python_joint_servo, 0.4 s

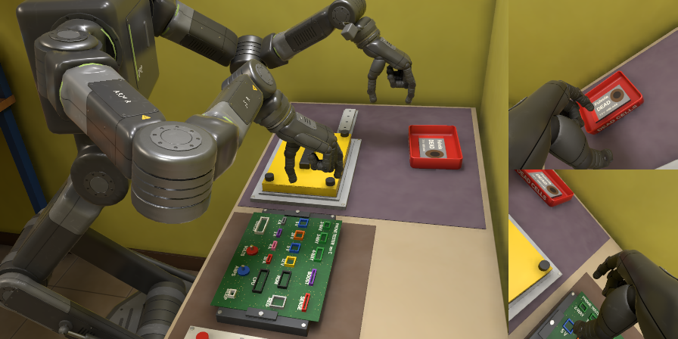R joints 80 55 -91 134 39 -79 82, 408 -172 108, 0 0 -100, 100 3 0, 46, tips 15 5 124, 15 89 125, 6 44 74, -10 40 66, -21 39 60. L joints 51 15 -29 85 32 -83 17, 605 108 122, -2 -10 -100, -96 26 0, 42, tips 15 -7 124, 15 -85 125, 7 -43 74, -10 -40 66, -22 -39 59. Torso joints 269. Base. Camera 362 -992 636, -7 85 -53, 99 2 -10
right.servo_j([1.393, 0.968, -1.593, 2.332, 0.679, -1.382, 1.425])
right.gripper.move(0.046)
right.move_thumb(0.015, 0.005, 0.124)
right.move_index(0.015, 0.089, 0.125)
right.move_middle(0.006, 0.044, 0.074)
right.move_ring(-0.010, 0.040, 0.066)
right.move_little(-0.021, 0.039, 0.060)
left.servo_j([0.899, 0.265, -0.514, 1.489, 0.551, -1.452, 0.296])
left.gripper.move(0.042)
left.move_thumb(0.015, -0.007, 0.124)
left.move_index(0.015, -0.085, 0.125)
left.move_middle(0.007, -0.043, 0.074)
left.move_ring(-0.010, -0.040, 0.066)
left.move_little(-0.022, -0.039, 0.059)
torso.move(0.269)
base.move(0.000, 0.000, 0.000)

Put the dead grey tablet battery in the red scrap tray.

finish()
